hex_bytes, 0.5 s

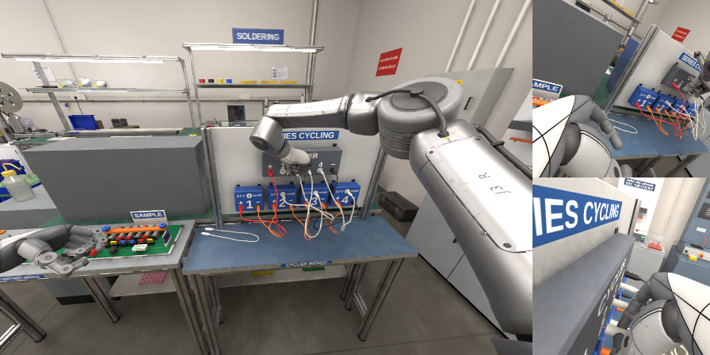R 117 288 614, 6 92 38, 99 -9 5, 0, tips 18 42 121, 19 62 124, 7 49 67, -11 47 60. L -367 318 267, 88 47 -4, 0 -9 -100, 11, tips 17 -31 122, 18 -70 123, 7 -47 80, -11 -43 71. Base. Camera 1340, 0 44 90, 100 0 0

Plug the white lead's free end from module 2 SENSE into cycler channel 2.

842807826800800800FF6800800800800800800800800800800800800802804800800800800E60800800800800800800800800800800800800800800800
